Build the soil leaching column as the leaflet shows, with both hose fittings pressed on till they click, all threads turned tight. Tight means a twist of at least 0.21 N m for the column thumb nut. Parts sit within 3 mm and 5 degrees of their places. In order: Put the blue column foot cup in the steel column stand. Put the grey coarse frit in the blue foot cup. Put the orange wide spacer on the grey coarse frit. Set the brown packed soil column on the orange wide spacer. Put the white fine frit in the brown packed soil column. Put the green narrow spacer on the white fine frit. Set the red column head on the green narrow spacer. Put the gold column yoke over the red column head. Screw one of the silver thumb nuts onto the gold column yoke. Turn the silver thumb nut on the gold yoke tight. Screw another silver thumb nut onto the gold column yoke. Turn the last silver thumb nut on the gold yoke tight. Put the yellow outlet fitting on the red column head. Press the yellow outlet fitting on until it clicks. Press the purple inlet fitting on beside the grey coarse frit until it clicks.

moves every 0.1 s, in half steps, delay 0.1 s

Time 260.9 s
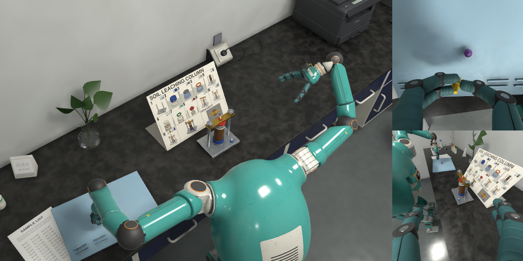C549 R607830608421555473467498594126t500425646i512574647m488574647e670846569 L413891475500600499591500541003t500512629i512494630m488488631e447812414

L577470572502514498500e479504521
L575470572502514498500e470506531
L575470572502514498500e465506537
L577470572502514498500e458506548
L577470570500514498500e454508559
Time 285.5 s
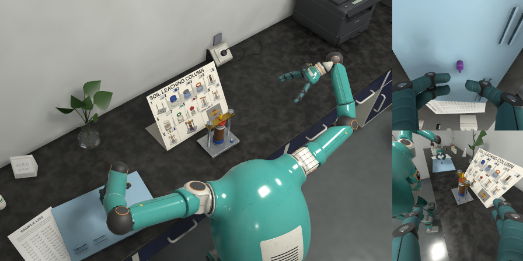C549 R607830608421555473467498594126t500425646i512574647m488574647e670846569 L407892483471594482552500415024t500521630i512480631m488480630e438811425

L500500500
hold
hold
L506514497500500498500
L510528497
L506534497
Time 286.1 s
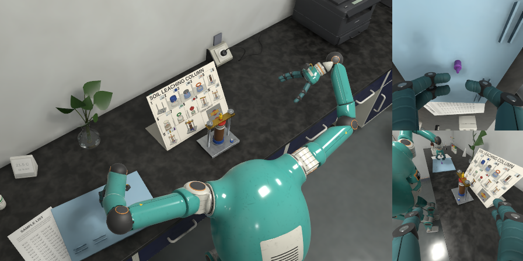C549 R607830608421555473467498594126t500425646i512574647m488574647e670846569 L408895483472594482552499415024t500521630i512480631m488480630e438811426

L502534498
L502530500
L502528500
L502526500
L500522500
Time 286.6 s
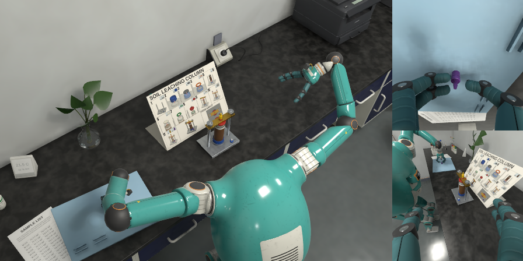C549 R607830608421555473467498594126t500425646i512574647m488574647e670846569 L408903482472594482552499415024t500521630i512480631m488480630e436811429

hold
hold
L500500500
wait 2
Lt500494500i500505500m500505500
hold
Lt500494500i500505500
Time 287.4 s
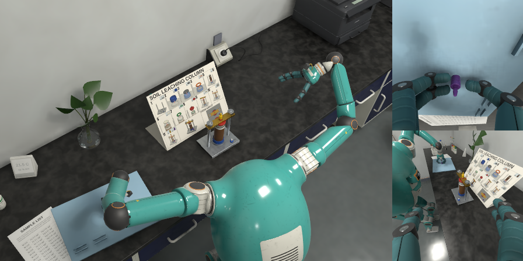C549 R607830608421555473467498594126t500425646i512574647m488574647e670846569 L408905482472594482552499415022t500521630i512481631m488481630e435812430

Lt500496500i500505500m500505500
Li500505500m500505500
Lt500497500i500505500m500505500
Lt500502500i500505500m500499500
Li500506499
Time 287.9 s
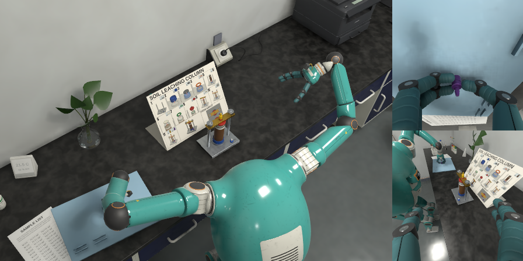C549 R607830608421555473467498594126t500425646i512574647m488574647e670846569 L408905482472594482552499415010t500515630i512488631m488487631e435812430

Li500506499
Lt500501499i500506499
Lt500497498i500500499m500502499
Lt500495498i500501499m500504499
L500494500i500499499
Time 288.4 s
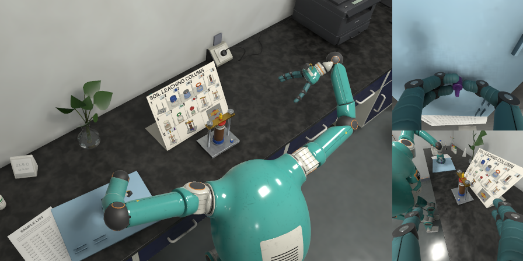C549 R607830608421555473467498594126t500425646i512574647m488574647e670846569 L408905482472594482552499415009t500516629i512494630m488486631e435812430

L500482500t500497499
L500474500i500501499
L500470500i500501500m500504498e510502484
L500476500t500497499
hold
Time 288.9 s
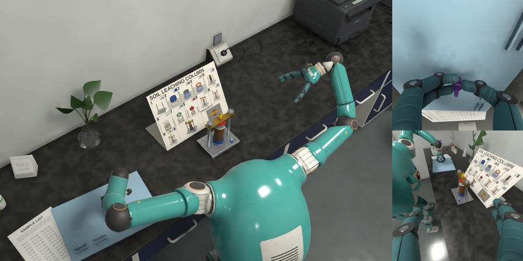C549 R607830608421555473467498594126t500425646i512574647m488574647e670846569 L408899482472594482552499415007t500514629i512494629m488486631e437812427

hold
Lt500496498i500502499m500505498
hold
L509498507500502498500m500506498
L525496519500506498500t500496498
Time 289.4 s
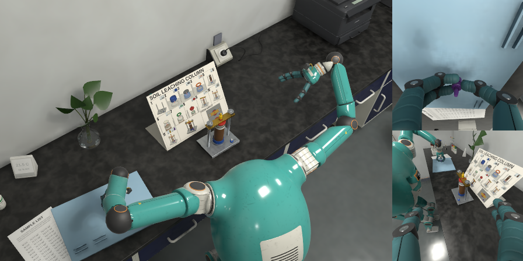C549 R607830608421555473467498594126t500425646i512574647m488574647e670846569 L408899482472594482552499415006t500514629i512495629m488486631e437812427

L544492536500512498500
L562490550501516496500m500506497
L573488556501518494500t500495498
L579488561501518494500
L584488565501520494500
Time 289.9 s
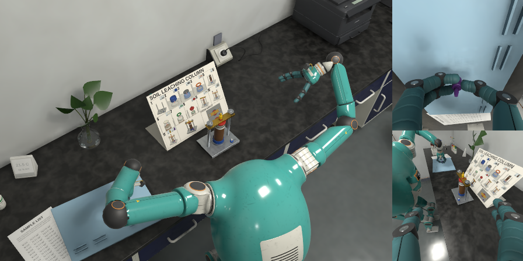C549 R607830608421555473467498594126t500425646i512574647m488574647e670846569 L423896494473595486540498408005t500513629i512495629m488487631e433813432

L584488565501520494500
L584488565501520496500m500507497
L586490565501520496500i500502499
L575492556501518496500
L556494541499514496500t500495497e479534564
